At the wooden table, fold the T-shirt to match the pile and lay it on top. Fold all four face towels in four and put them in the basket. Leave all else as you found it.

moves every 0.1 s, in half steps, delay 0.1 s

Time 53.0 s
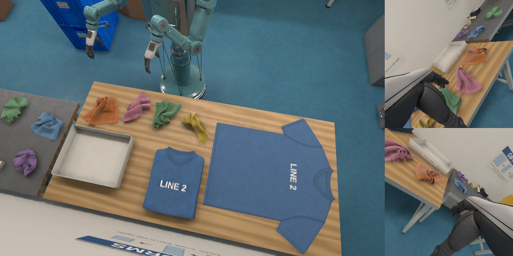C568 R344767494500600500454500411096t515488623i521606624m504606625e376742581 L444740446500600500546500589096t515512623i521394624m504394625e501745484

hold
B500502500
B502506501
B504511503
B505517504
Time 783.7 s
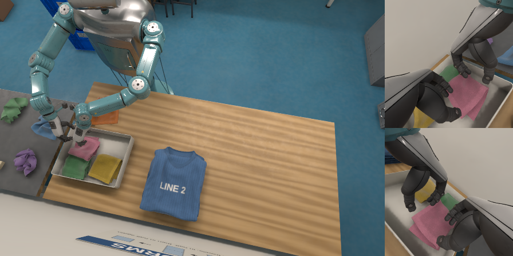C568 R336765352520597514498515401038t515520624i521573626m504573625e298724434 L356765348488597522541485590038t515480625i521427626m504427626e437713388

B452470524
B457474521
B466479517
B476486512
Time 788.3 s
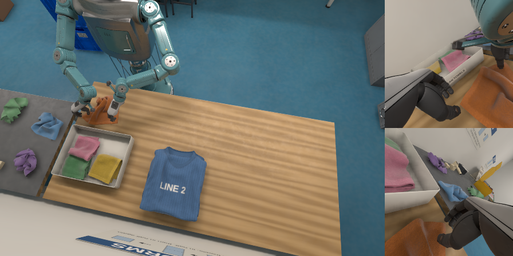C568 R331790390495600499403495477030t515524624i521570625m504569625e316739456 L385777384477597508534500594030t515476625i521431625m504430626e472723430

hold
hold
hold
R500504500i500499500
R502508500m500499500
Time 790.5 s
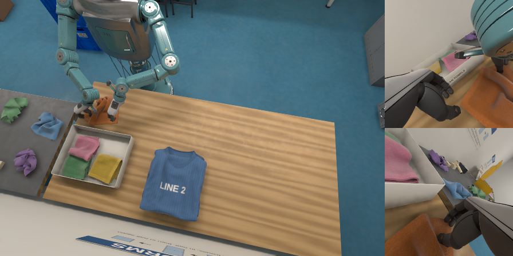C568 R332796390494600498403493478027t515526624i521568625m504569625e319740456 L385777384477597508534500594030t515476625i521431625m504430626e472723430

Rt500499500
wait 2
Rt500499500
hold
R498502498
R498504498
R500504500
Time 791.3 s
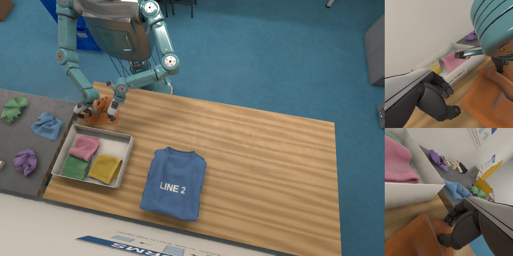C568 R332796390494600498403494478028t515525624i521568625m504569625e319740456 L385777384477597508534500594030t515476625i521431625m504430626e472723430

R500504500
R500506500502500500500t500499501
hold
Rt501502500i500499500m500499500
Rt502514497i500491498m500495499
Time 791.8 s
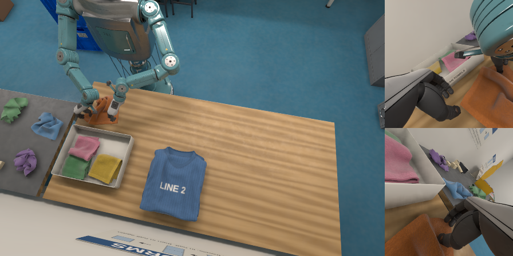C568 R332796389494600499403494478028t515526624i521568625m504569625e319740456 L385777384477597508534500594030t515476625i521431625m504430626e472723430

R498508500t503524492i499484495m500491497
R498506500
Rt501515494i500490497m501494498
R500502500t500506498i500495499m500497500
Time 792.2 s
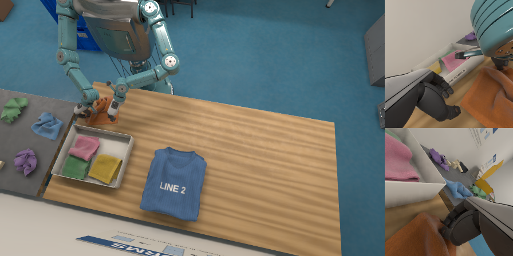C568 R331797389494600499403494478002t516542620i520557622m504561623e319741456 L385777384477597508534500594030t515476625i521431625m504430626e472723430

R500504500t500503500i500497500m500499501
R500504500t500499501i500498500m500501501
R500506500t500497502i500499501m500501502
Rt500495503i500500501
Rt500494502i500501501
Rt500495502
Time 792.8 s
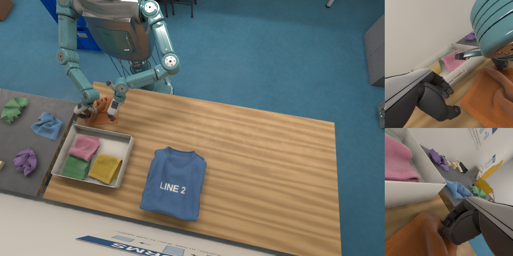C568 R332797389494600499403494478002t516540622i521557624m504559624e319740456 L385777384477597508534500594030t515476625i521431625m504430626e472723430

hold
Rt500494502i500503501m500502501
Rt500493502i500504501
Rt500492502m500503501
R498506502t500496502i500502501m500502501
Rt500503499i500497499m500499500
Rt501512496i500491497m500496499
Rt502516494i500489496m500494498
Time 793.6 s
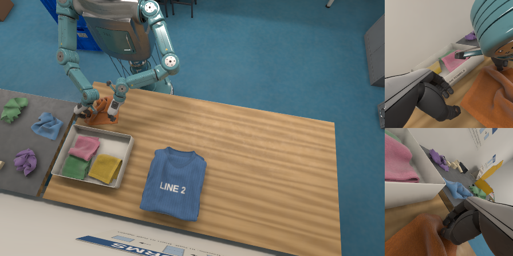C568 R332797389494600499403494478005t516539622i521558624m504559624e319741456 L385777384477597508534500594030t515476625i521431625m504430626e472723430

R500506500t503520491i499486494m500493497
R500506500t503520490i499486494m500494497
R500506500t503520490i499485493m500495498
Ri500484493
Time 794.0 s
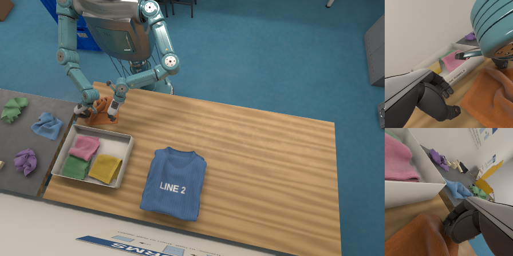C568 R331797389494600499403494478000t515547620i520556623m504553622e319741456 L385777384477597508534500594030t515476625i521431625m504430626e472723430

hold
R500506502i499486494m501496499
Rm501495498
Rt504514493
Ri497486494m500495498
hold
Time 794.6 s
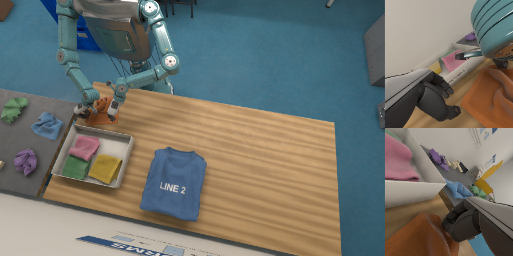C568 R331797389494600499403494478000t514551618i522553623m505552622e319741456 L385777384477597508534500594030t515476625i521431625m504430626e472723430

Rt504515493
R498508502i500484492m501495498
hold
Rt505516492i500483492m501494498
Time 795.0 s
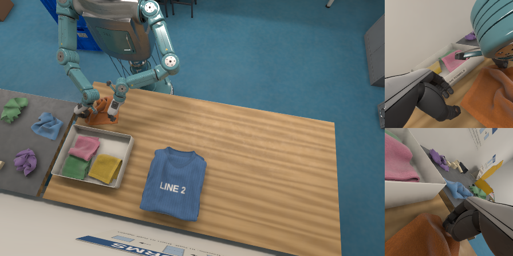C568 R332797389494600499403494478000t514552619i521554624m504553623e319741456 L385777384477597508534500594030t515476625i521431625m504430626e472723430

R500508500i498484493
hold
Rt505516491
Ri499482492m500493497
hold
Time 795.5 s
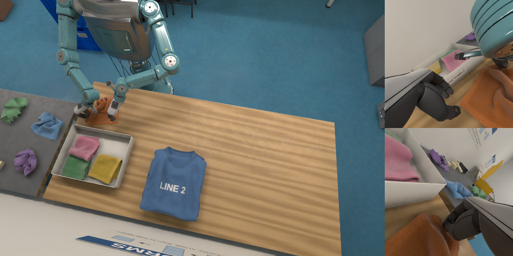C568 R332797389494600499403494478000t513552619i520554624m504553623e319741456 L385777384477597508534500594030t515476625i521431625m504430626e472723430

R500500500
Rt504517491i496487493m501493497
R498496500i496490495
R498490502500498498500
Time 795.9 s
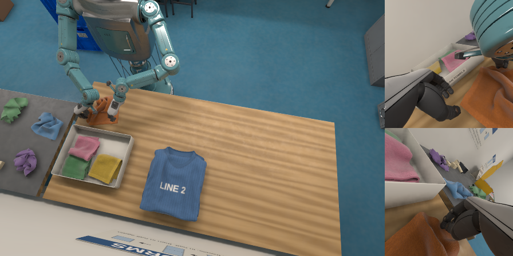C568 R332797389494600499403494478000t514553619i523547622m504552623e319741456 L385777384477597508534500594030t515476625i521431625m504430626e472723430

Ri498488494
R500498500500500500500
hold
hold
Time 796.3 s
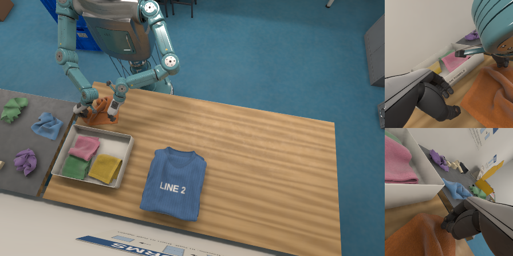C568 R331795390495600499403494477000t514554619i523547622m504552624e318741456 L385777384477597508534500594030t515476625i521431625m504430626e472723430

R500498500t503512493i496491495m501493497
R500496500498500502500t502508495i497494497m500495498
R502494500499500504500t501503498i499497499m500497499
R504494501499500506500t501491502i502505503m500502501
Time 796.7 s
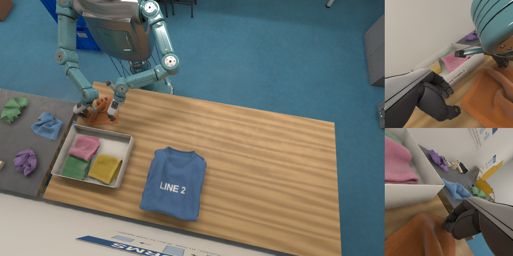C568 R331795390494600499403494477000t513553619i520547622m504553624e318740456 L385777384477597508534500594030t515476625i521431625m504430626e472723430

R504494501499500506500t500482504i502511504m500506502
R504494501499500506500t499482504i502511504
R504492499499500504500t499481504i502513504m499508502
R504494499499500504500i502508502m500505501
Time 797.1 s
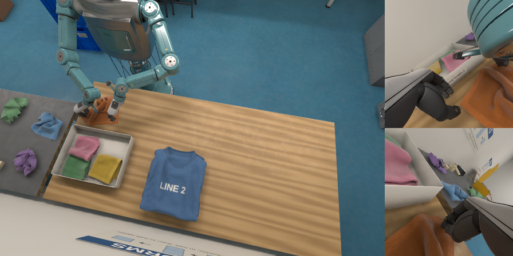C568 R332794390489599498403489477000t513547619i523553625m503555625e320740456 L385777384477597508534500594030t515476625i521431625m504430626e472723430

R506494501t500489501i500508500m500508500
R506496501t501496501i499503500m501503500
R504496501t501493501i499507500m501507500
R504496501t501498501i498502499m501502500
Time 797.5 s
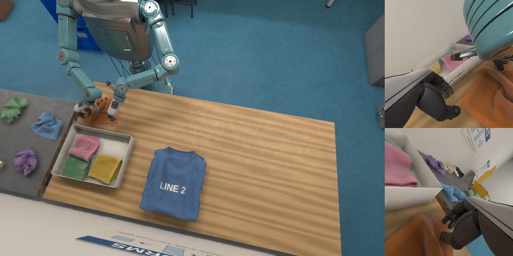C568 R333792390487599497403487477018t513530623i524563627m503564626e321740455 L385777384477597508534500594030t515476625i521431625m504430626e472723430

R504496501t501493501i499507499m500507500
Rt501491501i499509499m500509500
Rm500508500
Rt501495500i499504499
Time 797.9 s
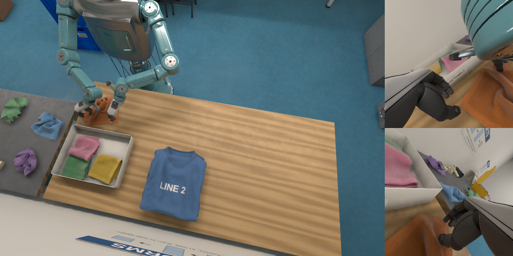C568 R334792390488599497403487477031t514524624i522570626m504570626e321739455 L385777384477597508534500594030t515476625i521431625m504430626e472723430

hold
hold
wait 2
R500500502
hold
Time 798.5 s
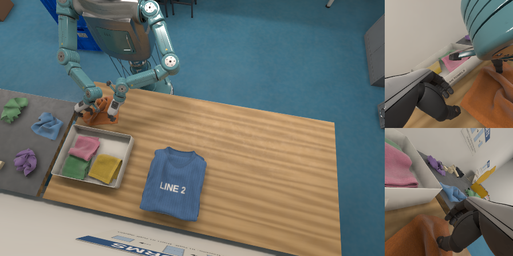C568 R334792390488599497403487477040t515519624i521574625m504575626e321739455 L385777384477597508534500594030t515476625i521431625m504430626e472723430

hold
hold
R498504500
R496506499500500498500
R496508499499500496500
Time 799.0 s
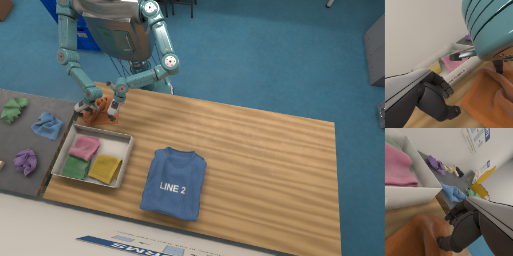C568 R334792390488599497403487477040t515519624i521574625m504575626e321740455 L385777384477597508534500594030t515476625i521431625m504430626e472723430

R496508499501500496500
R496508499
R496506499500500498500
R498504500500500498500
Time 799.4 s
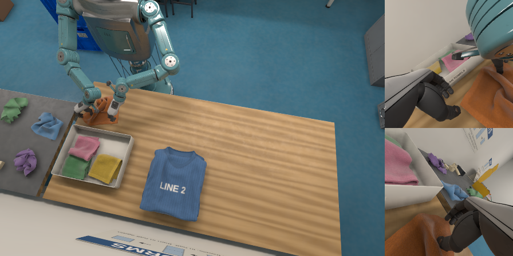C568 R333794390490599498403490477040t515519624i521574625m504575626e320740456 L385777384477597508534500594030t515476625i521431625m504430626e472723430

hold
hold
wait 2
R500504498
R500508498
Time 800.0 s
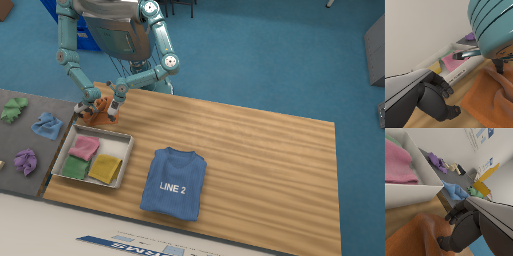C568 R333794390491600498403490478040t515519624i521574625m504575626e320740456 L385777384477597508534500594030t515476625i521431625m504430626e472723430

R500510500
R500510500
R500510500
R500510500
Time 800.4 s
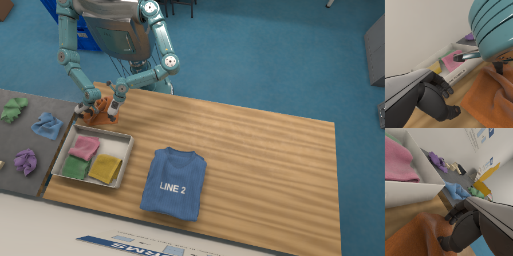C568 R333796390491600497403490478040t515519624i521574625m504575626e320741456 L385777384477597508534500594030t515476625i521431625m504430626e472723430

R500500500t501500501
hold
hold
hold
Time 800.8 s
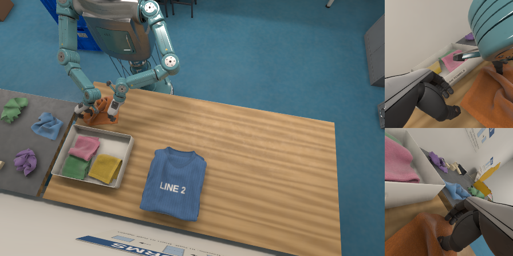C568 R333795390491600498403491477040t515519625i521574625m504575626e320741456 L385777384477597508534500594030t515476625i521431625m504430626e472723430

hold
Rt501500500
hold
R500504500
R500506500
Rt502499500
R500508500
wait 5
R498508500502500498500t503499501
R498510500503500493500
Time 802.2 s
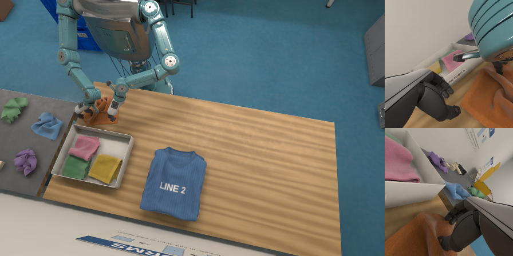C568 R333796390491600498403491477039t514520624i521574625m504575626e320741456 L385777384477597508534500594030t515476625i521431625m504430626e472723430

R498510500502502491500
R498508500502502491500
R498508500503500493500t503498500
Rt503497500
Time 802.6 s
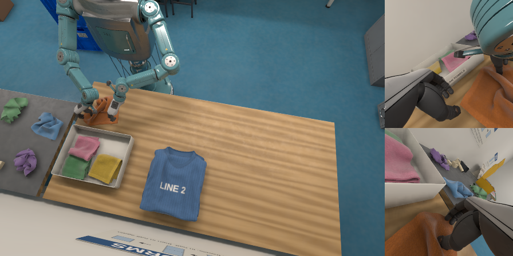C568 R333796390497600499403497478039t515520625i521574625m504575626e319741457 L385777384477597508534500594030t515476625i521431625m504430626e472723430

hold
hold
Rt501498500i500501500
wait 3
R500508500500500498500t500498501
R500508500501500496500i499501501
